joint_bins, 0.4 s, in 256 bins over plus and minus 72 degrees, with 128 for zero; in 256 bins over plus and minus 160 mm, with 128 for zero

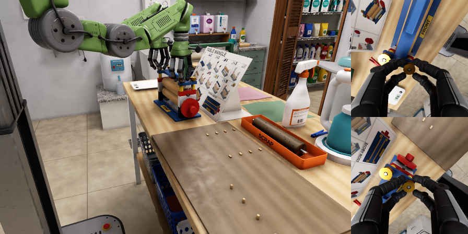R joints -25 10 55 46 57 -144 -135, 533 10 192, 0 0 -100, -80 -60 0, 14, tips 19 -15 146, 18 15 147, -18 14 146, -18 -15 147. L joints 8 -4 64 54 117 152 132, 523 263 192, 0 0 -100, -92 -40 0, 13, tips 18 15 147, 18 -14 147, -18 -15 147, -18 15 147. Torso joints 845. Base. Camera 147 -877 443, 34 85 -40, 93 -38 -1

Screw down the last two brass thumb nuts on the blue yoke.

128 131 118 138 135 120 69 6 128 133 128 128 122 128 128 123 128 128 132 128 128 134 114 141 115 142 182 1 128 122 128 128 134 128 128 133 128 128 121 128 128 128 128 128
